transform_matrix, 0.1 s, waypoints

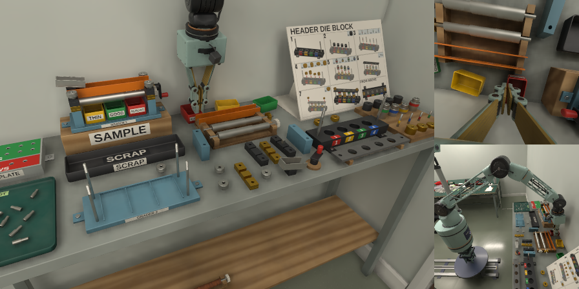R 1046 -98 36, 14 0 -99, -1 100 0, 1. Base. Camera 235 219 472, 75 -36 -56, -42 -91 3
matrix: -0.990 -0.012 0.137 1.046 -0.012 1.000 -0.001 -0.098 -0.137 -0.003 -0.991 0.036; gripper: 0.001
base: 0.000 0.000 0.000

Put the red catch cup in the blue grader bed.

matrix: -0.990 -0.012 0.137 1.046 -0.013 1.000 -0.002 -0.098 -0.137 -0.003 -0.991 0.051; gripper: 0.000
